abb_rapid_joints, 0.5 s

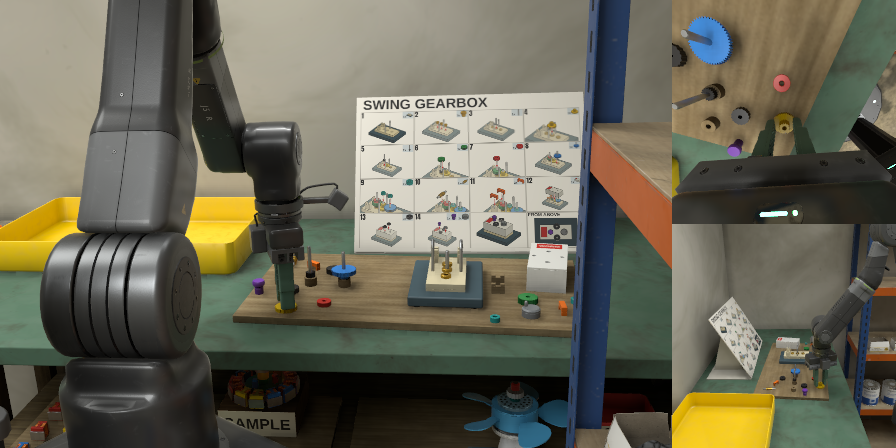R joints -32 37 106 0 37 70, 433 155 33, 0 0 -100, -61 -79 0, 24. Torso joints 440. Base. Camera -322 -582 467, 73 61 -30, 63 -77 -4
MoveAbsJ [-31.9,37.1,105.7,-0.3,37.2,69.9], vmax, fine, tool0;
g_MoveTo 24.4;
Set_torso [440.1];
Set_base [0.0,0.0,0.0];

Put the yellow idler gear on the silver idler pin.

MoveAbsJ [-31.7,36.4,105.6,-0.6,38.0,69.9], vmax, fine, tool0;
g_MoveTo 0.4;
Set_base [0.0,0.1,0.0];
